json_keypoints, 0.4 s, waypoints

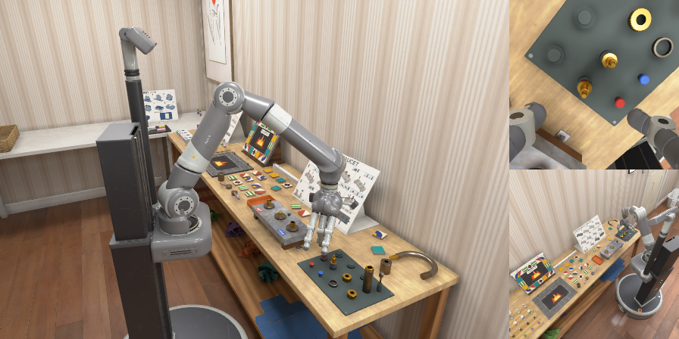R 567 -96 122, -3 -4 -100, -57 -82 4, 82, tips 0 -61 176, 30 124 157, 0 44 178, -30 125 157. Base. Camera 159 -1099 822, 14 91 -39, 99 -16 -1
{"arm": {"points": [569.8, -92.2, 242.3, 595.7, -54.7, 120.2, 537.8, -138.3, 124.7], "thumb": [0.0, -60.8, 175.7], "index": [30.3, 124.3, 157.0], "middle": [0.0, 44.3, 178.1], "ring": [-30.3, 124.5, 157.1]}, "base": [0.0, 0.0, 0.000]}

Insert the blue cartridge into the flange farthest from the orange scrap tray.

{"arm": {"points": [593.1, -133.0, 221.1, 608.9, -111.0, 99.2, 569.7, -167.7, 103.5], "thumb": [0.0, -43.7, 175.8], "index": [30.3, 124.9, 157.5], "middle": [0.0, 25.8, 178.1], "ring": [-30.3, 124.5, 157.5]}}
